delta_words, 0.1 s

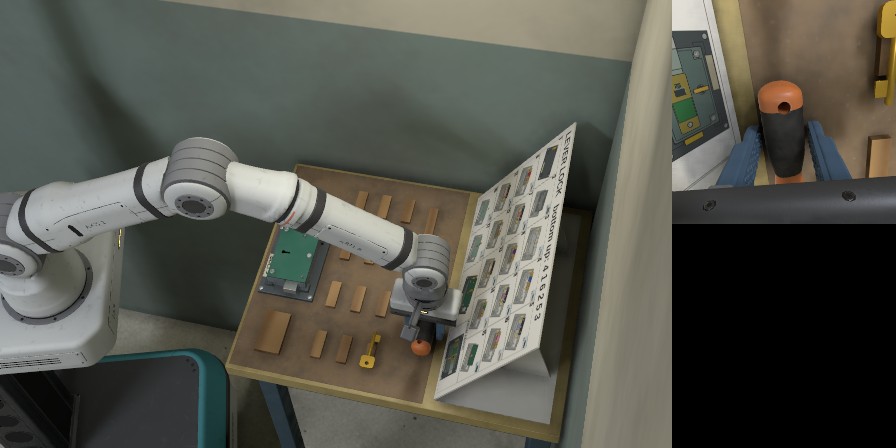R 31 1529 795, -1 100 0, -96 -1 27, 40. Base. Camera 1544, -7 83 55, 100 8 0

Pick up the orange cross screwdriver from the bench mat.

R away 1 close 40 B500500500
